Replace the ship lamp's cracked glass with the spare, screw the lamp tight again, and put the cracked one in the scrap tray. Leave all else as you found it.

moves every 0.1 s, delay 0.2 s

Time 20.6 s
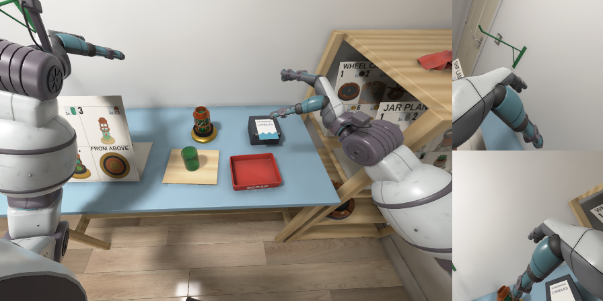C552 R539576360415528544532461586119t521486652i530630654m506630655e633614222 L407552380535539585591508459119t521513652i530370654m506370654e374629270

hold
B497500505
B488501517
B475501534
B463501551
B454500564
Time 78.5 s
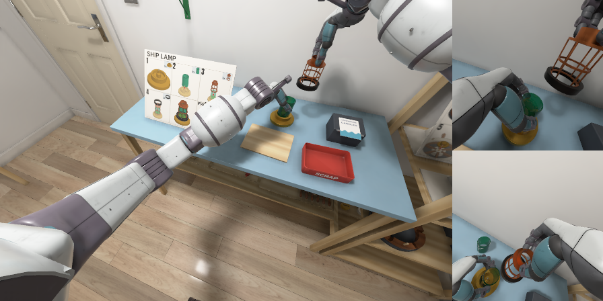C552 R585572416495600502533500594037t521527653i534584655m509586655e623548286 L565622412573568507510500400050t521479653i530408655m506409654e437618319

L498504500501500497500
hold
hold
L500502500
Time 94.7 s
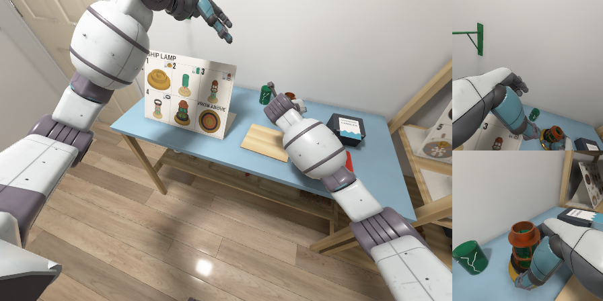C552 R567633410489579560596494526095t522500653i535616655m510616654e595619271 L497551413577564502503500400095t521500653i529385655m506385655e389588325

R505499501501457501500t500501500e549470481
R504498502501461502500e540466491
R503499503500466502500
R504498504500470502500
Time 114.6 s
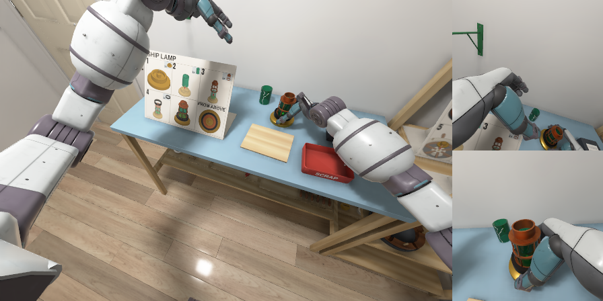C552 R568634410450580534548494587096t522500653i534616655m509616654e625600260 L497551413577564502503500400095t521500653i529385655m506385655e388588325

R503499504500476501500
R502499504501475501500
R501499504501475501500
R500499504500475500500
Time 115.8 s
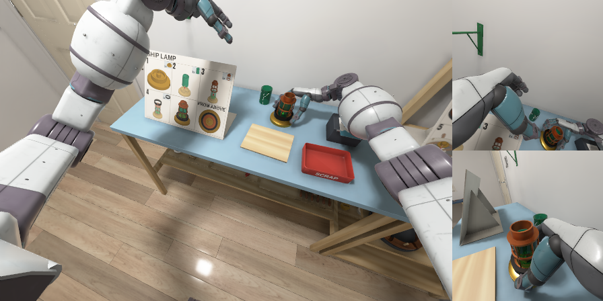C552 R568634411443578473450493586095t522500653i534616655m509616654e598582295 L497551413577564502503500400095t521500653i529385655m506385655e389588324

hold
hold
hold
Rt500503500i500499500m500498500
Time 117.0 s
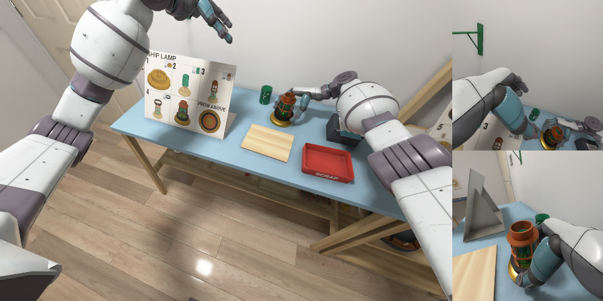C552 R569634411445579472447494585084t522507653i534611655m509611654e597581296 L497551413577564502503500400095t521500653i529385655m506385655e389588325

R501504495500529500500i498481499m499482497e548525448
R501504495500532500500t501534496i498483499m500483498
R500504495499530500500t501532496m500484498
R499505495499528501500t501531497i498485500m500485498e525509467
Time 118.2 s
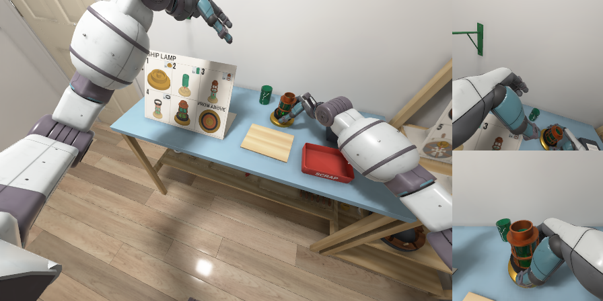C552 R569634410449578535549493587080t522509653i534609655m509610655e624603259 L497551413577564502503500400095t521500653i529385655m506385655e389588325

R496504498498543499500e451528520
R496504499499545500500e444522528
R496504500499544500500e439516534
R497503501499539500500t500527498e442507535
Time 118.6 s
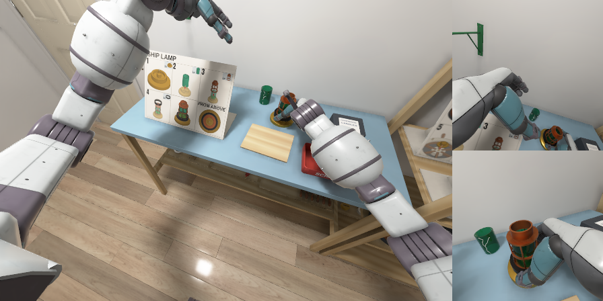C552 R568634410472578556585493552080t523508653i534609655m509609654e609616262 L497551413577564502503500400095t521500653i529385655m506385655e389588325

R497503501498533500500e454498533
R499503501498522500500
Re488493513
hold
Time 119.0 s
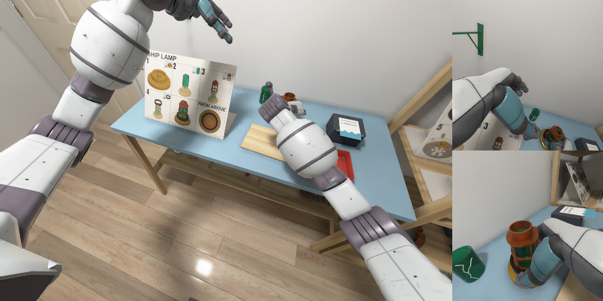C552 R567634410503578563600494502080t521507653i534607655m509608654e589620274 L498551413577564502503500400095t521500653i529385655m506385655e389588325

R503503500499501500500
hold
Rt501520500i499492500m500492500
Rt500506500i500498500m500498500
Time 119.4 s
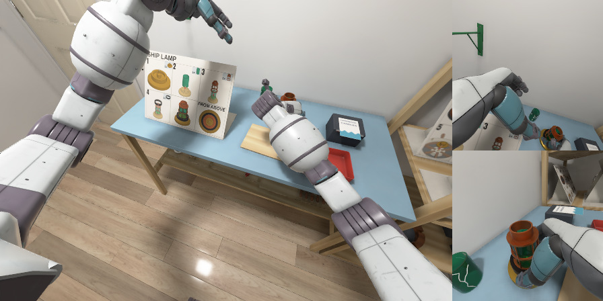C552 R567634410509578562600494494080t522507653i534607655m509608654e585619277 L498551413577564502503500400095t521500653i529385655m506385655e389589325

R503502501499500500500t500499500i500501500m500501500
R502501501
R502500501499498500500t500501500i500501500m500501500
R502500500499492500500t500501500i500502500m500502500
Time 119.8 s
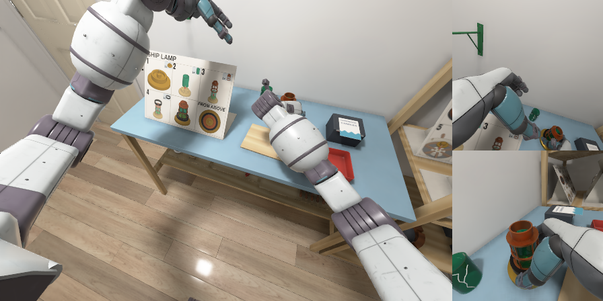C552 R567634410509578562600494494083t522504653i534608655m509608654e585618277 L497551413577564502503500400095t521500653i529385655m506385655e389589325

R503500500500483500500t500499500i500504500m500504500
R505500500500472500500t500495500i500507500m500507500e544499474
R506500500500462500500t500496500e557493467
R507500501500455501500t500498500i499503500e562484465
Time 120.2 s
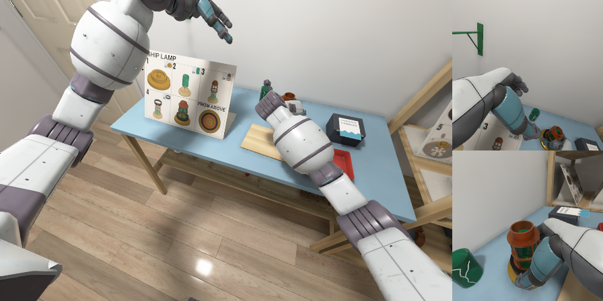C552 R568634410502579561600494505087t522503653i534610655m509611654e590619274 L497551413577564502503500400095t521500653i529385655m506385655e389589324

R505500501500453501500e559476469
R505498501501456502500t500501500e551470478
R504499502501460502500e542466488
R504498503501464502500
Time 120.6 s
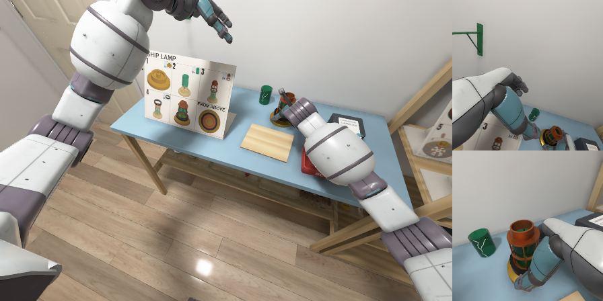C552 R568635410470580552582493557096t522499653i534616655m509616654e612613262 L497551413577564502503500400095t521500653i529385655m506385655e388588325

R504498503500469502500
R503498503500473502500
R503499503500475501500
R503499504501475501500
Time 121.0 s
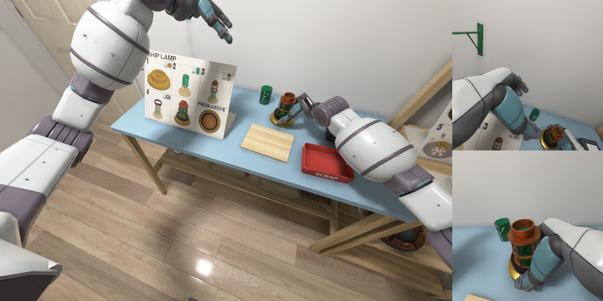C552 R568635410448579531544494590096t522500653i533616655m509616654e625600260 L497551413577564502503500400095t521500653i529385655m506385655e388589325

R503499504501475501500
R501499505500475501500
R500499504500475500500
R500498505500474500500
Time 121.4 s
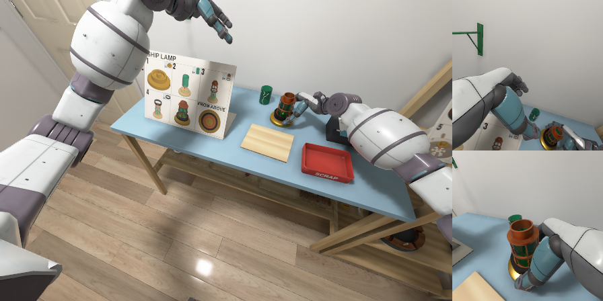C552 R569635410440579514515494599096t522500653i533616655m509616654e625593266 L497551413577564502503500400095t521500653i529385655m506385655e388589325

R500499505501473500500
R499500505500473500500
R499500504500475500500
R499500504500478500500
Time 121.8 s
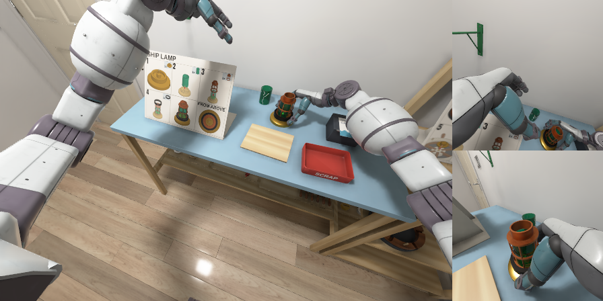C552 R569635411439579489475494597096t522500653i533616655m509616654e614591279 L497551413577564502503500400095t521500653i529385655m506385655e388588325

R499500502500484499500
hold
hold
hold
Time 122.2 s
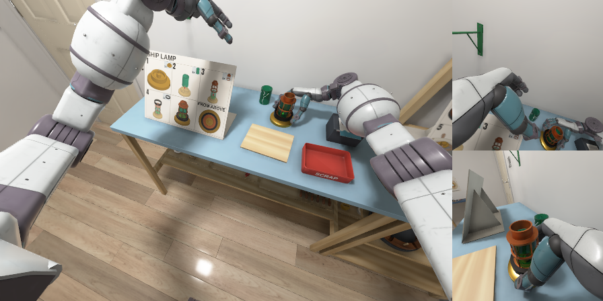C552 R568634411444578472447493585096t522500653i533616655m509616654e596580297 L498551413577564502503500400095t521500653i529385655m506385655e389588324

hold
R501500501500500500500
hold
Rt500505500i500498499m500496500
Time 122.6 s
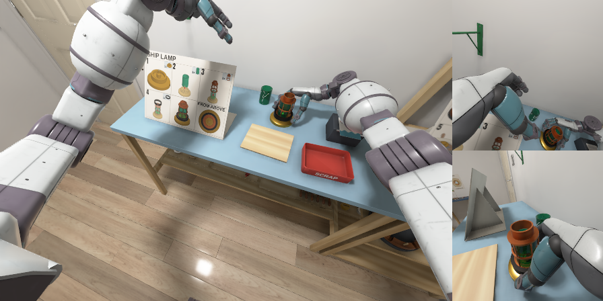C552 R569635411446579471446494584096t522500653i533616655m509616654e594579298 L497551413577564502503500400095t521500653i529385655m506385655e388589325

Rt500507500i500494499m500493500
R500500499500501500500t500507500i500492500m500490500
Rt500506500m500495500
R501501499500501500500t500502500i500498500m500499500
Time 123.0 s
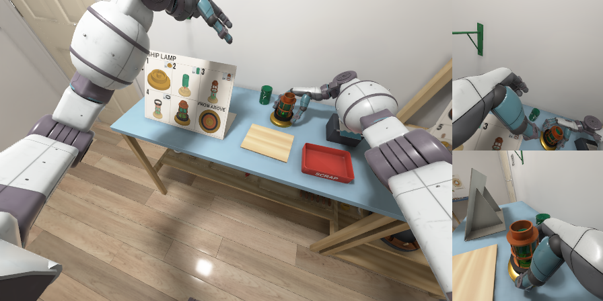C552 R569635411446579471446494584088t522504653i533613654m509612654e594579299 L497551413577564502503500400095t521500653i529385655m506385655e388589325

R501501499500502500500t500515500i500492500m500493499
R501502499499507500500t501529498i499485500m500486498
R501502498499514500500t502536496i499481499m500482497e537522468
R502503496500520500500t502533497i498483500m500484498
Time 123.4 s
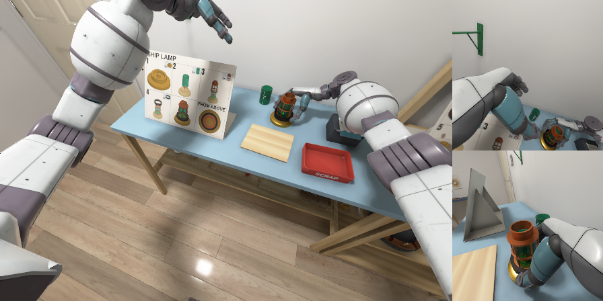C552 R569634411445579472447493585082t522507653i534610654m509610654e596580297 L497551413577564502503500400095t521500653i529385655m506385655e389588325

R502504495500526500500
R501504495500530500500t502529498i498485500m499485499
R500504495499531500500t501525498i498487500m499487499
R499505495499529500500t501524499
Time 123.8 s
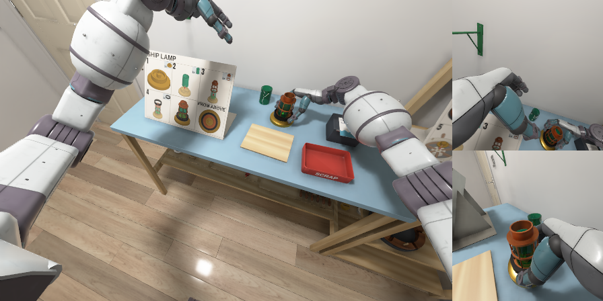C552 R569634411440579486470494595080t522509653i535608655m509610654e612589282 L497551413577564502503500400095t521500653i529385655m506385655e388589325

R499505495499526500500e524502472
R499505495499525500500t501523499i497488500e515507477
R498505496499525500500t501524498
R498505496499525500500t501526497i497486499m500486498
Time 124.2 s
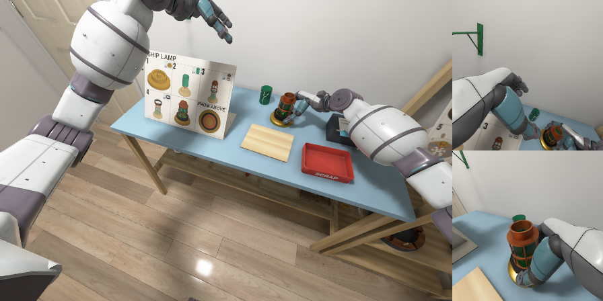C552 R569634411440579511509493599080t522509654i535608655m509610655e625592267 L497551413577564502503500400095t521500653i529385655m506385655e389589325

R498505497499525500500t502527497i498485499m500485498
R497505497499525500500
R497505497498530500500t501526498i497486500
R497505497498535500500t501523498i497488500m500486498
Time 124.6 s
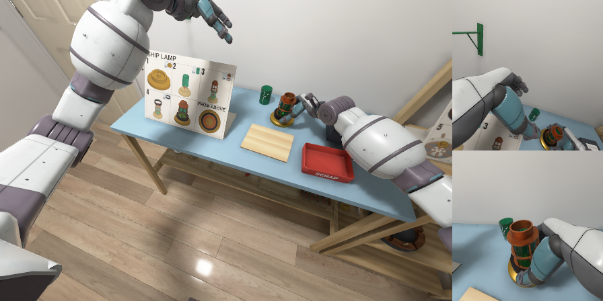C552 R569634410446578531542493590079t522509653i535608654m509610655e627598260 L497551413577564502503500400095t521500653i529385655m506385655e389589325

R496505498498539500500t501522499m500488499e461532511
R496504499498539500500t501521499i497489500e457525519
R497504499498535500500t501521499e458518523
R498504500498528500500
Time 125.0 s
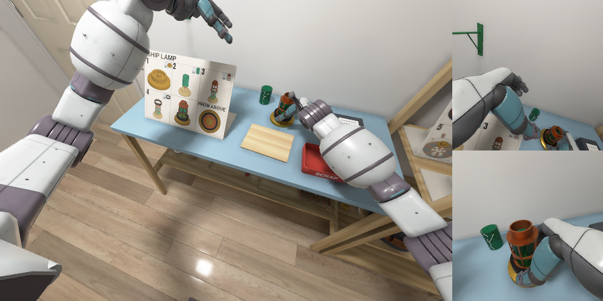C552 R568634410464578552577493563080t522508653i535608654m509610654e616611260 L497551413577564502503500400095t521500653i529385655m506385655e389589325

R499504500498522500500t502524499
R499504500498519500500
R499504500499518500500
R500504501499518500500t502526498i497489500e475500517
